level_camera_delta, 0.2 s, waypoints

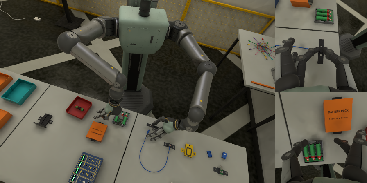R -62 893 384, -12 96 -25, -96 -4 29, 72, tips 0 -46 144, 23 96 135, 0 44 145, -23 99 132. L 196 893 361, -68 70 22, 29 -1 96, 3, tips 0 12 145, 23 -78 145, 0 -9 147, -23 -78 145. Base. Camera 969, 9 82 56, 99 -11 0

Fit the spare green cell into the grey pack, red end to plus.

R469501484483500503520t500488501i500504496m500512502r500504496 L461499512500499500497t500493497i500500500m500513495r500500500 B500500500
